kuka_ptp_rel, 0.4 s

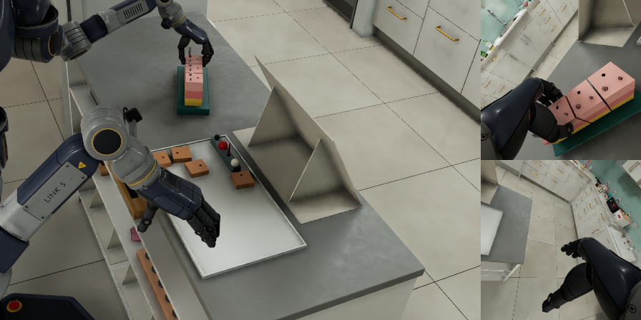R joints 71 90 -47 96 79 -98 20, 468 -362 361, 0 0 -100, 100 0 0, 96, tips 15 -12 123, 21 106 124, 4 106 125, -13 107 122, -28 104 102. L joints 81 63 -51 56 68 -74 -39, 451 635 107, 0 0 -100, -100 -3 0, 47, tips 15 -16 124, 21 -78 125, 4 -78 126, -12 -77 121, -27 -75 109. Torso joints 612. Base. Camera 505 -1142 1151, 6 78 -63, 100 0 9

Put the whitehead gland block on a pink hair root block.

L: PTP_REL {A1 -0.12, A2 0.20, A3 0.12, A4 -0.17, A5 0.03, A6 -0.12, A7 0.01}
L: GRIP(54.0)
L: SET_thumb({thumb_x 0.4, thumb_y 21.0, thumb_z 3.1})
L: SET_index({index_x 0.2, index_y -11.6, index_z 0.6})
L: SET_middle({middle_x -0.2, middle_y -9.8, middle_z 1.0})
L: SET_ring({ring_x 0.1, ring_y -6.6, ring_z 0.1})
L: SET_little({little_x -0.1, little_y -4.2, little_z 0.0})
